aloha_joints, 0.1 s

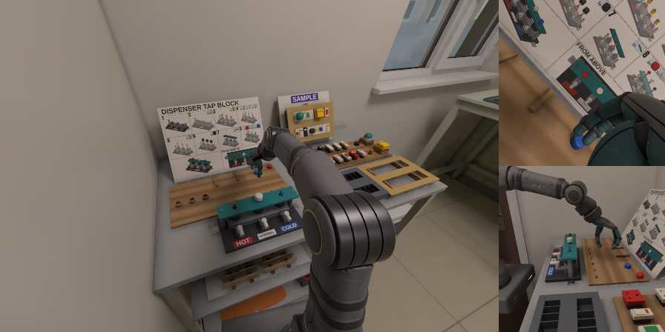R joints 6 11 3 94 11 40 -18, 552 10 91, -1 0 -100, 99 16 0, 40, tips 13 13 104, 18 65 105, 3 65 105. Torso joints 412. Camera 24 142 537, 77 -15 -62, -20 -98 0
[0.102, 0.187, 0.054, 1.638, 0.189, 0.697, -0.318, 0.49, 0.013, 0.013, 0.104, 0.018, 0.065, 0.105, 0.003, 0.065, 0.105, 0.412]

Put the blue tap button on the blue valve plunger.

[0.111, 0.420, 0.048, 1.413, 0.188, 0.683, -0.333, 0.49, 0.013, 0.013, 0.104, 0.018, 0.065, 0.105, 0.003, 0.066, 0.105, 0.412]
